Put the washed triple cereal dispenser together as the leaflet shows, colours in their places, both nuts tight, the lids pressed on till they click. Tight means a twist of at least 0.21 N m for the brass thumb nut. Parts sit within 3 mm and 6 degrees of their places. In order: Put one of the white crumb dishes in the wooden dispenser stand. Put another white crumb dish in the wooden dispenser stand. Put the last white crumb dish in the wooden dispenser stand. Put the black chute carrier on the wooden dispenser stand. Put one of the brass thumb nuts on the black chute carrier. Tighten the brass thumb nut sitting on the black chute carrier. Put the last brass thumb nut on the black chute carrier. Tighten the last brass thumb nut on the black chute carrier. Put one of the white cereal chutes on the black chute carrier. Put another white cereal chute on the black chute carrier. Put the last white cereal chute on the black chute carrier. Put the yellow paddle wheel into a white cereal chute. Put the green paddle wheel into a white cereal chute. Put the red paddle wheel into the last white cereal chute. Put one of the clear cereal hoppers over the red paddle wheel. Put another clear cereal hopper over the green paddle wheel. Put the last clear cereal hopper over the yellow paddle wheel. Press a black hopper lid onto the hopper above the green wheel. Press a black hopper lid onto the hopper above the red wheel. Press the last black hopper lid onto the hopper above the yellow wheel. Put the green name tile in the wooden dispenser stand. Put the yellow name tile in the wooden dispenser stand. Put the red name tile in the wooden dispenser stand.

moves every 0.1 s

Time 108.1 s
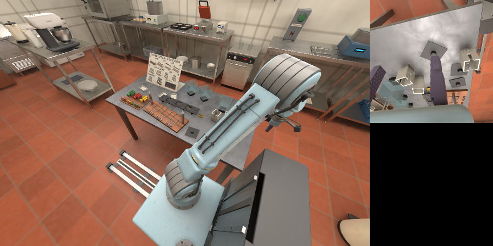C549 R611635354499600500448500414072e556539315

hold
B502500500
B506500500
B513500500
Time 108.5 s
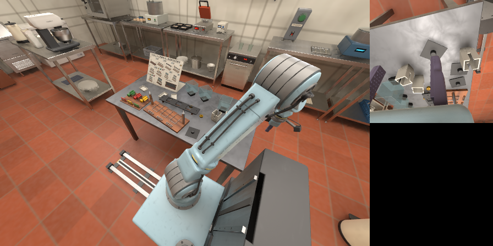C549 R611635354499600500449500414072e556539315

B520500500
B526500500
B532500500
B537500500
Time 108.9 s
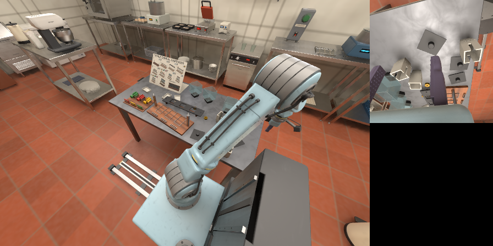C549 R611635354499600500449500414072e557539314

B543500499
B548500499
B552500500
B557501500
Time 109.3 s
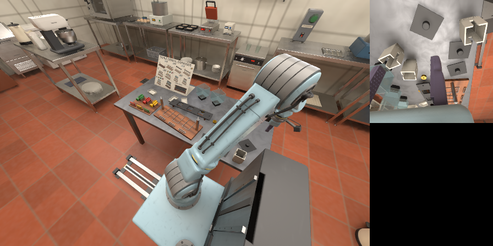C549 R611635354499600500449500414072e558539314

B561501500
B564500500
B566500500
B568500499
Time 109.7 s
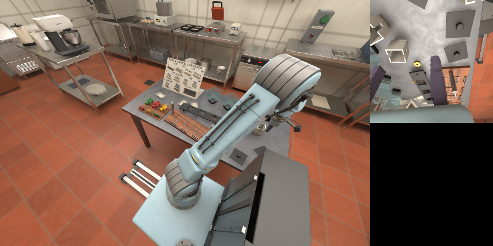C549 R611635354499600500449500414072e559539313

B570500499
B571500499
B571501500
B571501500
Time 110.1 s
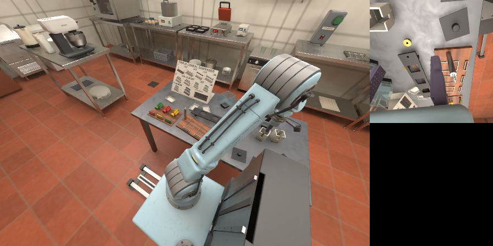C549 R611635354499600500449500414072e559539313

B570500500
B569500499
B566500499
B563501500
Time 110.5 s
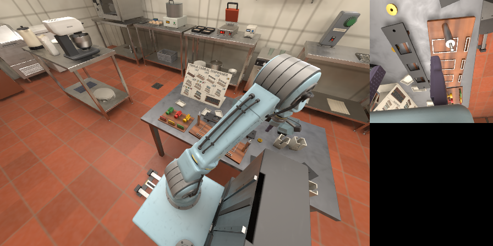C549 R611635354499600500449500414072e559539314

B560501500
B557500500
B553500500
B548500500
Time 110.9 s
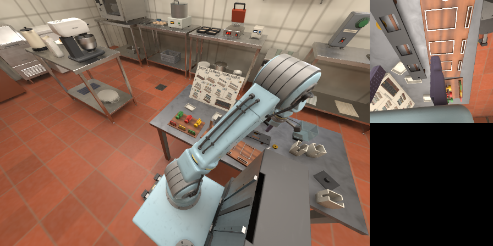C549 R611635354500600500449500414072e558539314

B543501499
B538501499
B533500500
B526500500
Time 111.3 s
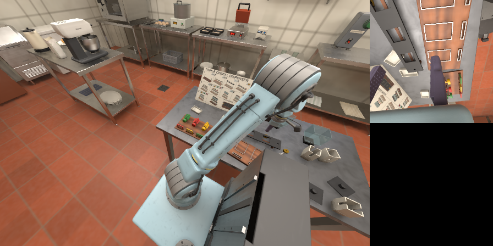C549 R611635354499600500449500414072e557539314

B519500500
B513500500
B508500500
hold
